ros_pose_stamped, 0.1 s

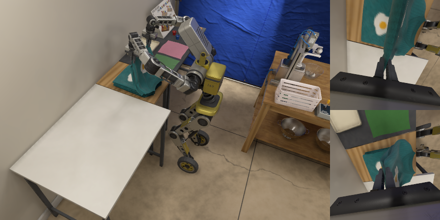R 515 -93 316, 11 4 -99, -99 2 -11, 6. L 518 150 317, 12 -4 -99, -99 2 -12, 7. Base. Camera -259 1431 1385, 25 -64 -73, -91 -40 4
right_pose: {position: {x: 0.5146, y: -0.0928, z: 0.3161}, orientation: {x: -0.700, y: 0.712, z: -0.025, w: 0.054}}
right_gripper: {position: 0.0065}
left_pose: {position: {x: 0.5181, y: 0.1502, z: 0.3170}, orientation: {x: -0.698, y: 0.713, z: -0.056, w: 0.026}}
left_gripper: {position: 0.0074}
base: {forward: 0.0000, left: 0.0000, turn_left: 0.000}

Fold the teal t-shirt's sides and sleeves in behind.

right_pose: {position: {x: 0.4917, y: -0.0931, z: 0.3441}, orientation: {x: -0.699, y: 0.712, z: -0.023, w: 0.058}}
left_pose: {position: {x: 0.4962, y: 0.1497, z: 0.3450}, orientation: {x: -0.699, y: 0.713, z: -0.058, w: 0.022}}
left_gripper: {position: 0.0066}
